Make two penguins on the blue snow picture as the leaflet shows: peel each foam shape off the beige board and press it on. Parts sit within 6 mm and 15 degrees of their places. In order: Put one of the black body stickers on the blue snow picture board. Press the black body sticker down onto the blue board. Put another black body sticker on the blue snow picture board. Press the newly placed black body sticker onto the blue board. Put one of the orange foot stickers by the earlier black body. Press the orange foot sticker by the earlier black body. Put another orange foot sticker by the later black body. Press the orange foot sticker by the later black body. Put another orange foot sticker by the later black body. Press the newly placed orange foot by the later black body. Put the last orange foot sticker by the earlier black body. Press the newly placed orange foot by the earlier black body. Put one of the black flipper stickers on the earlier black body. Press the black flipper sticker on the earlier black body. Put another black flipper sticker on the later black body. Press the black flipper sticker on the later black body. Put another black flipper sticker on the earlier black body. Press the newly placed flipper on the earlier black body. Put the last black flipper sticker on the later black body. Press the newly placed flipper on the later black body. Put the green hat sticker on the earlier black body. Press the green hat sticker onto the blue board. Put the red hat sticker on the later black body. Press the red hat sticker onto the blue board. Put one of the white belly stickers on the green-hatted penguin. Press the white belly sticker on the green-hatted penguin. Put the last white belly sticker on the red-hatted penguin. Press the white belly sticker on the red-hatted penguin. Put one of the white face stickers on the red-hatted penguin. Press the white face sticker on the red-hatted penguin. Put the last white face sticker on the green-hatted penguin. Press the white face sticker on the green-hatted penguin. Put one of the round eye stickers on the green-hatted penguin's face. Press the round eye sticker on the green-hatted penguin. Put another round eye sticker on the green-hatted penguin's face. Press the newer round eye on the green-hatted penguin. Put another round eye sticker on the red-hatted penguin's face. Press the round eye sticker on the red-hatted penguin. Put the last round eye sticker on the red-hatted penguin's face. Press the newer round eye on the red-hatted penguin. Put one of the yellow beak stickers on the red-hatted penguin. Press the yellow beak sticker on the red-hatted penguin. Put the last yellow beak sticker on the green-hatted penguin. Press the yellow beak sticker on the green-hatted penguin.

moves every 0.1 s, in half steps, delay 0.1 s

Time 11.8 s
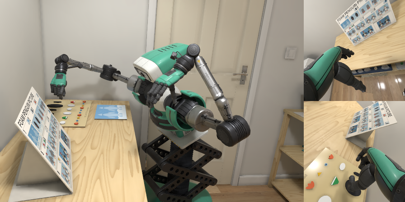C517 R384606581500600500514500401031t515515608i516578608m507543574r490540566l479539559e434582661 L514573484500600500589500546096t515512623i521394624m504394625r487393622l472396602e581590467

R483484542
R472494570500502500500t500499501
R464514589500504500500
R460526598
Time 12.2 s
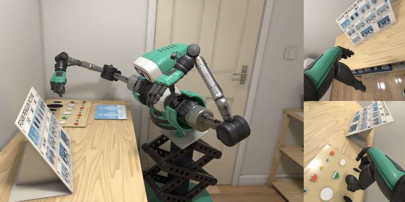C517 R380605592500600500514500401033t515514609i516581610m507543574r490540566l479539559e435584666 L514573484500600500589500546096t515512623i521394624m504394625r487393622l472396602e581590467

R460532598500502500500
R459536596500502500500
R460540594500502500500e509510516
R460540594502502501500
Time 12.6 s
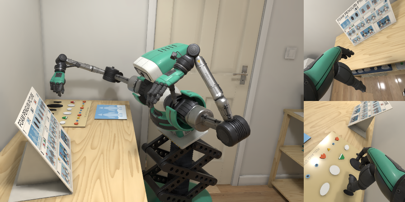C517 R371612613500600499512499401033t515514609i516581610m507543574r490540566l479539559e437587670 L514573484500600500589500546096t515512623i521394624m504394625r487393622l472396602e581590467

R463544593502504501500
R462550591
R463552586
R472548566502502501500
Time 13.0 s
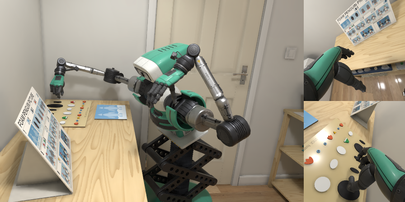C517 R364621631500600499510499400033t515514609i516581610m507543574r490540566l479539559e437590670 L514573484500600500589500546096t515512623i521394624m504394625r487393622l472396602e581590467

R482542544
R491524523
hold
hold
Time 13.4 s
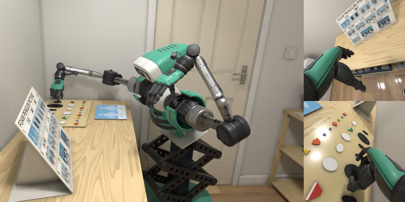C517 R359629641500600500509500400033t515514609i516581610m507543574r490540566l479539559e435592668 L514573484500600500589500546096t515512623i521394624m504394625r487393622l472396602e581590467

R501498498500500500500
R501504498
R507524500
R516542501501500498500
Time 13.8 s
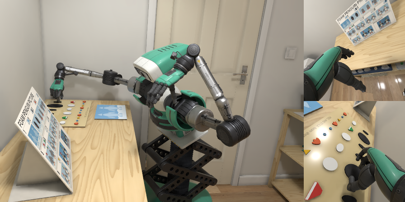C517 R360630641500600500509500400033t515514609i516581610m507543574r490540566l479539559e436593669 L514573484500600500589500546096t515512623i521394624m504394625r487393622l472396602e581590467

R513538502
R506526499e508502510
R501516498
R500508500
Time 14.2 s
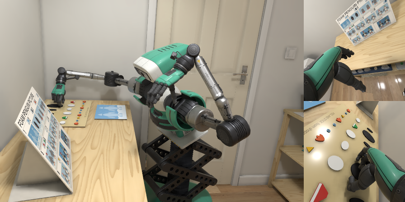C517 R362637641501600500509500400033t515514609i516581610m507543574r490540566l479539559e438595672 L514573484500600500589500546096t515512623i521394624m504394625r487393622l472396602e581590467

R500504500
hold
hold
hold
